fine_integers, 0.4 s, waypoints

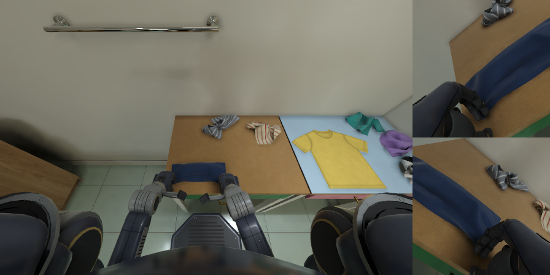R 281 -73 798, -3 4 -100, 100 0 -3, 18, tips 15 30 124, 24 63 125, 6 63 126, -10 41 66, -21 39 60. L 291 159 798, -3 -4 -100, -100 0 3, 18, tips 15 -30 124, 24 -64 126, 6 -64 125, -10 -40 66, -21 -39 59. Base. Head 0 54. Camera 103 0 1447, 58 0 -81, 0 -100 0
28065,-7295,79849,-21829,-21906,-24,1806,1513,3014,12395,2361,6330,12534,630,6311,12554,-957,4058,6588,-2141,3877,5974,29057,15858,79766,21881,-21859,27,1833,1498,-3042,12411,2385,-6357,12550,590,-6393,12493,-978,-4022,6619,-2095,-3938,5934,0,0,0,16,9508

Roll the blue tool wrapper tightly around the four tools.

27327,-7263,79806,-21736,-21817,176,1839,1484,2950,12436,2359,6337,12533,627,6318,12552,-959,4061,6604,-2098,3962,5909,28185,15894,79741,21816,-21745,-160,1823,1473,-3037,12383,2387,-6385,12514,600,-6346,12486,-981,-4022,6615,-2069,-3939,5951,-16,-9,2,-8,9508
